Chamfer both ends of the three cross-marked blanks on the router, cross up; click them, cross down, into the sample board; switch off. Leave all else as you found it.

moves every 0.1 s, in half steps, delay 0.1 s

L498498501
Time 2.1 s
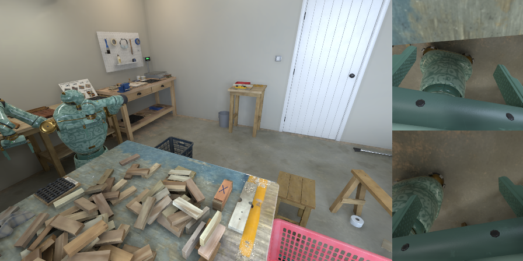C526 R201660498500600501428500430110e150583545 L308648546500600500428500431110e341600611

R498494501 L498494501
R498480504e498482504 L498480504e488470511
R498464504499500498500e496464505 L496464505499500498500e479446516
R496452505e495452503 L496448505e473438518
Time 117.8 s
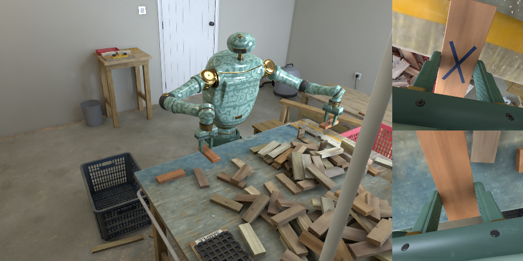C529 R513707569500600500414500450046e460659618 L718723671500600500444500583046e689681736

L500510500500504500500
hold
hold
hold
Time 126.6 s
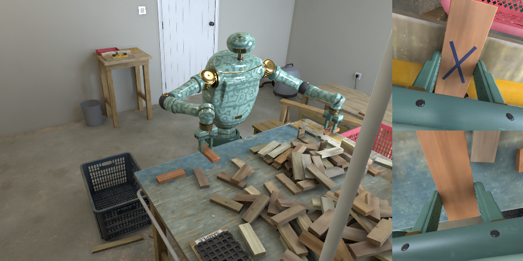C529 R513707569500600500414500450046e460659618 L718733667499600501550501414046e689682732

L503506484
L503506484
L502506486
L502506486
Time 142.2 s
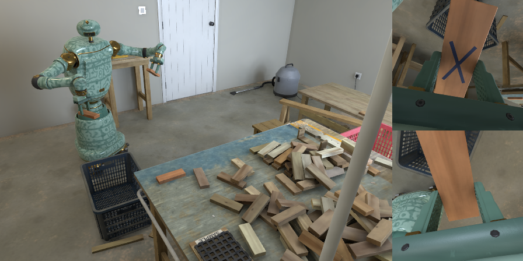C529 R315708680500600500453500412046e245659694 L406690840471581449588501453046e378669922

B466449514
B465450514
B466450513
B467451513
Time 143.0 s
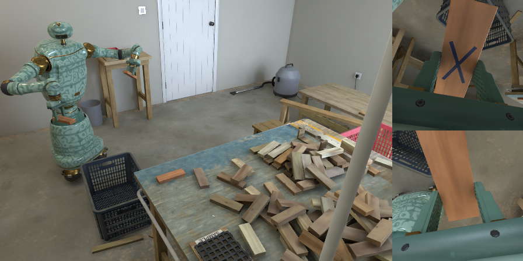C529 R283708659500600500460500408046e211659667 L360690826476581446592501460046e326669905

B470456511
B471458511
B472459511
B473461511
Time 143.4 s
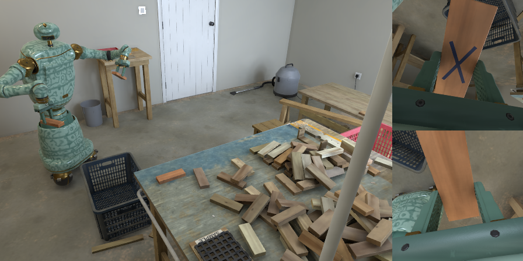C529 R269707649500600500464500407046e197659655 L340690819477581446593501463046e303669897

B475463510
B476465509
B477467509
B479469509
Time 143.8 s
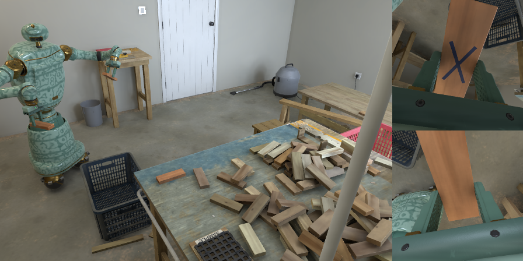C529 R257707640500600500467500406046e185659644 L324690812479581445594501466046e284669889

B480471508
B482474507
B484477506
B485479506
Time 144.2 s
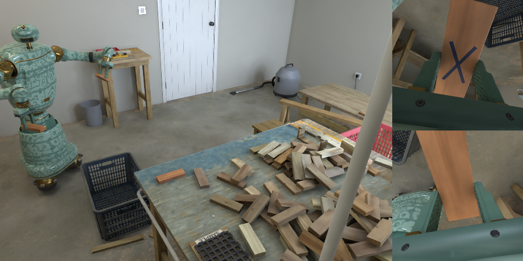C529 R249707633500600500469500405046e177659635 L311690807480581444595501468046e269669882

B487481505
B489484504
B491487504
B493489503
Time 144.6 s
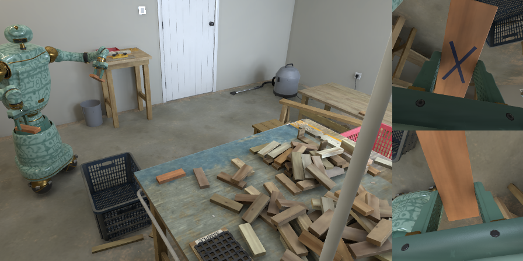C529 R243707628500600500470500405046e171659629 L302690803481581444595501470046e260669878

B495492502
B496495501
hold
B500498501
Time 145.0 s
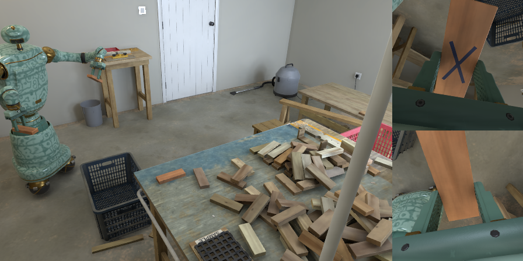C529 R241708626500600500471500404046e168659626 L299690801482581444596501470046e256669876

B502495502
B504491503
B506487505
B507483507
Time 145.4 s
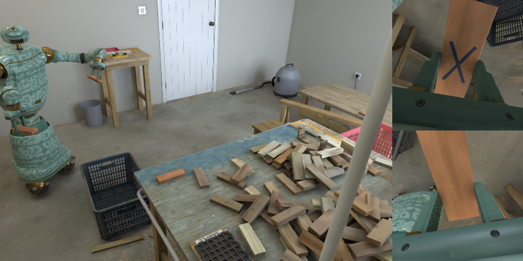C529 R241707625500600500471500404046e169659624 L299690800482581444596501471046e255669874

B508478508
B510474509
B512470511
B514467512
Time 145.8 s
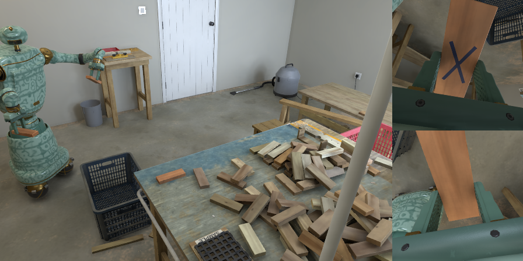C529 R245707617500600500474500404046e173659615 L298690793483581443596501473046e253669866

B515463513
B516459515
B517456516
B519453517
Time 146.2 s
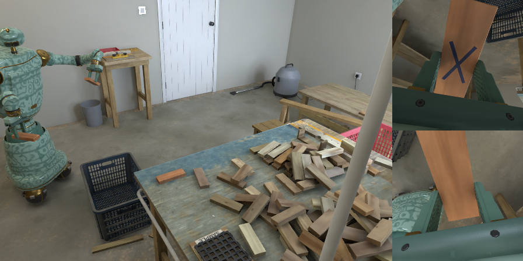C529 R253707604500600500477500403046e181659599 L299690782486581443597501477046e251669853

B520450519
B522447520
B523444520
B524442521
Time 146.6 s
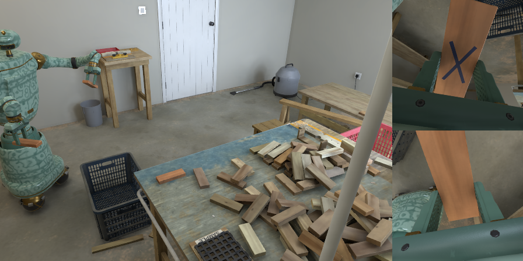C529 R264707586500600500483500401046e193659577 L300690767489581442598501482046e249669835

B524439522
L500498500 B525437523
B526436524
B527434524
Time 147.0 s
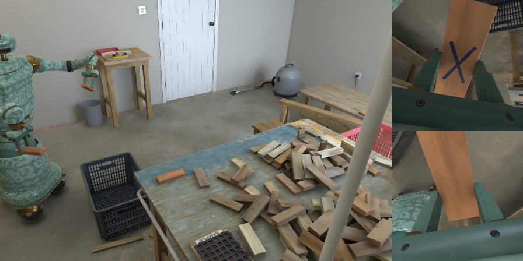C529 R278707566500600500489500401046e208659552 L303690748492581442599501489046e247669813

B528432525
B529431525
B529430526
B529429526
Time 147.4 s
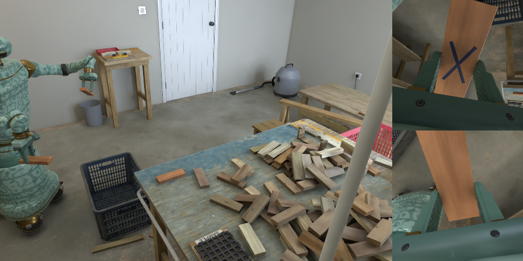C529 R296707544500600500497500400046e227659525 L308690728497581441600501496046e247669789

B529429526
B529429526
B530428526
B529428526
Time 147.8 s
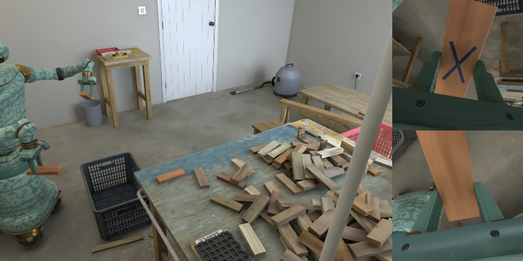C529 R317707523500600500504500400046e249659499 L314690707501581441600501504046e249669763

B529429526
B529430526
B528431525
B528433525
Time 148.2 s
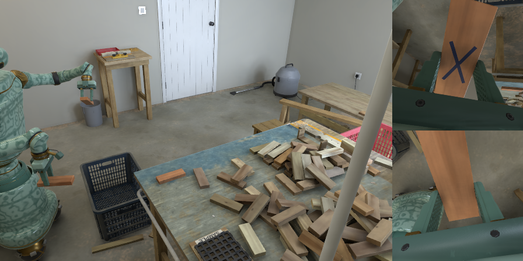C529 R339707503500600500512500401046e273659474 L322690686506581441599501512046e252669737

B527434524
B526435524
B526437523
B525439522
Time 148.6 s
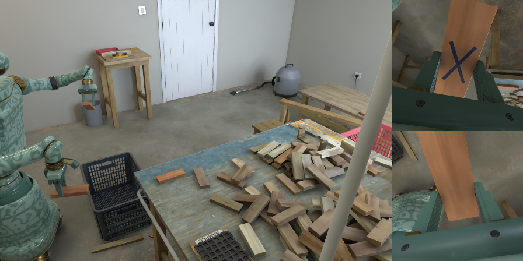C529 R361707486500600500519500402046e298659452 L331690667510581442598501519046e258669713

B524441522
B523444521
B522447519
B520449518
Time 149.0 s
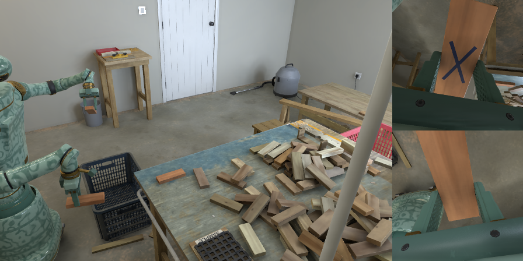C529 R382708472500600500526500403046e321659434 L340690651514581443597501525046e264669692

B519452517
B518455516
B517459515
B515463514
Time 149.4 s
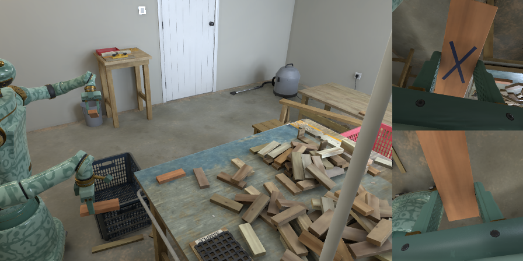C529 R400707462500600500531500405046e340659421 L348690639517581444595501530046e270669675

B513466513
B512469511
B511473510
B509478508
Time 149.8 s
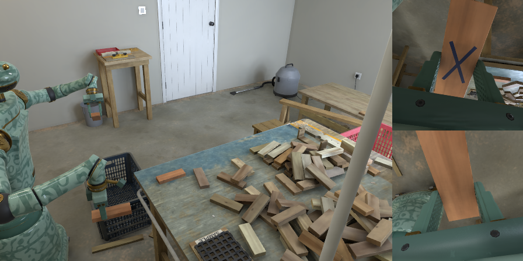C529 R412707455500600500534500406046e355659412 L354690630519581444594501534046e275669664

B507482507
B505485505
B504489504
B502494502
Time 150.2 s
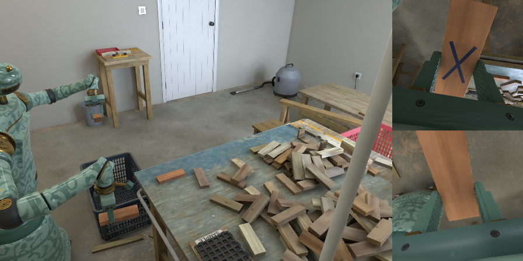C529 R420707452500600500536500407046e363659407 L358690625520581445593501536046e278669657

hold
B502498501
B505494502
B507490503
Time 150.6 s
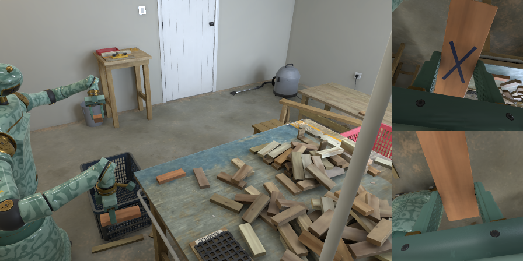C529 R421707451500600500537500407046e365659406 L358690624521581445593501536046e279669656

B509487503
B512484505
B514480506
B517477507
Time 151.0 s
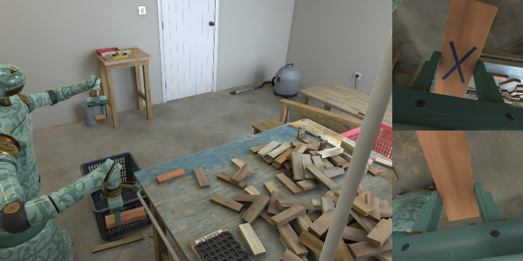C529 R427707449500600500538500407046e372659404 L363690622521581445593501537046e283669652

B519474507
B521472508
B522469509
B524467510
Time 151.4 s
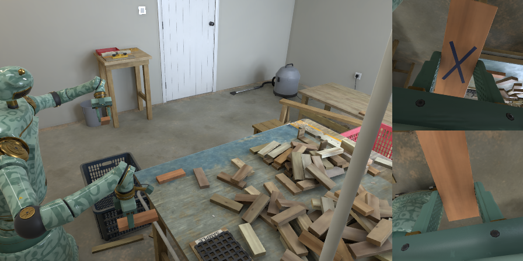C529 R440707446500600500540500408046e385659399 L372690616522581445592501539046e291669646

B525465510
B526464511
B527463511
B527463511
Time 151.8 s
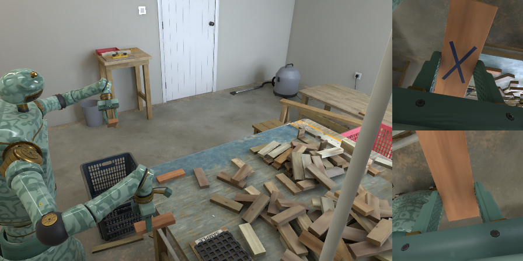C529 R458707441500600500542500409046e404659393 L384690610524581446591501542046e302669636

B527462511
B527462511
B527463511
B527464511
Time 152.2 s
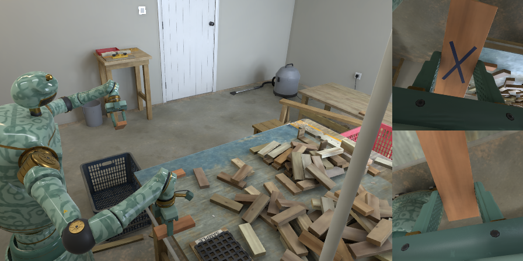C529 R476707436500600500545500411046e424659387 L397690603526581447589501545046e315669627

B525466510
B524467510
B522469509
B521471508
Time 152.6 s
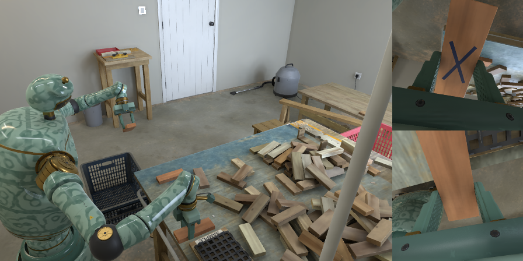C529 R494708433500600500548500412046e444659382 L410690597527581448588501548046e327669618

B519474507
B517477507
B514480506
B512483505
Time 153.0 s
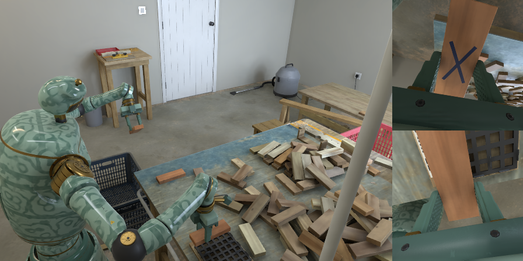C529 R508708431500600500550500413046e459659378 L420690593528581448587501550046e336669612

B510487504
B507491503
B504494502
hold
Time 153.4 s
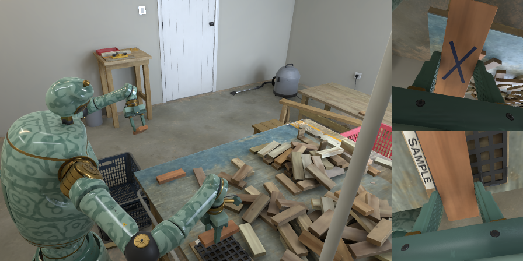C529 R515708430500600500551500414046e466659377 L425690591529581449586501551046e341669609

hold
hold
hold
hold
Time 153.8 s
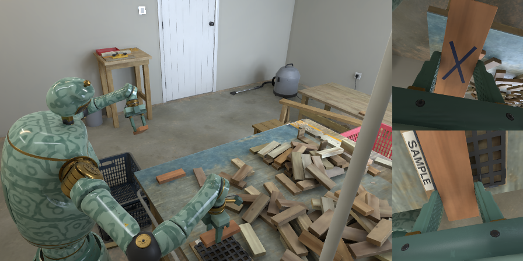C529 R516707430500600500551500414046e467659376 L426690590529581449586501551046e342669608

hold
hold
hold
hold
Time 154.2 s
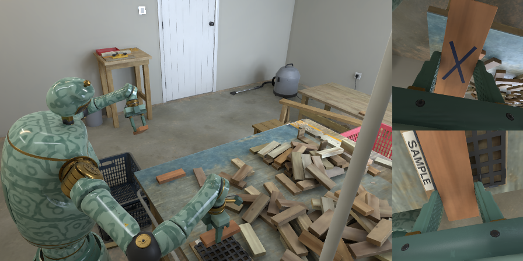C529 R516707430500600500551500414046e467659376 L426690590529581449586501551046e342669609

hold
hold
hold
hold
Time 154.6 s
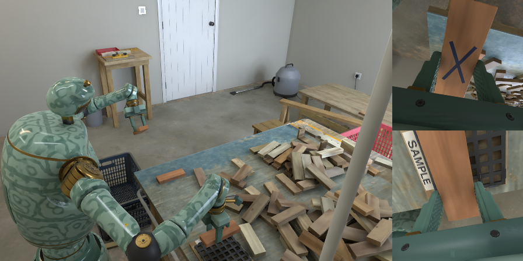C529 R516707430500600500551500414046e467659376 L426690590529581449586501551046e342669609

hold
hold
hold
hold
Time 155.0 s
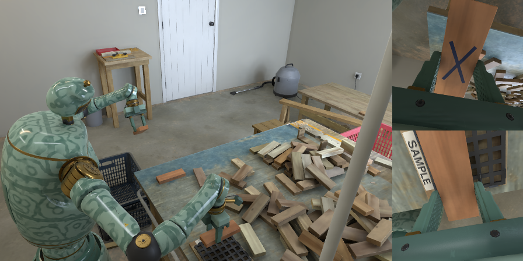C529 R516707430500600500551500414046e467659376 L426690590529581449586501551046e342669609

hold
hold
hold
hold
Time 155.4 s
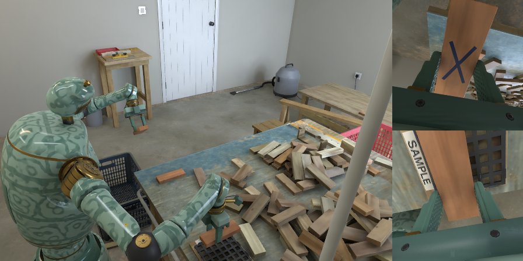C529 R516707430500600500551500414046e467659376 L426690590529581449586501551046e342669609

hold
hold
hold
hold
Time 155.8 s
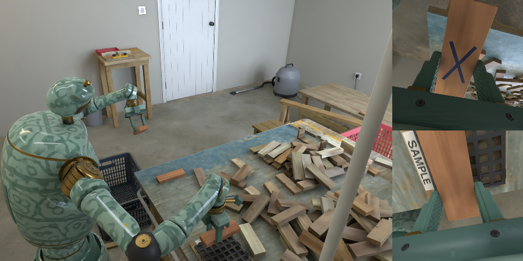C529 R516707430500600500551500414046e467659376 L426690590529581449586501551046e342669609

hold
hold
hold
hold
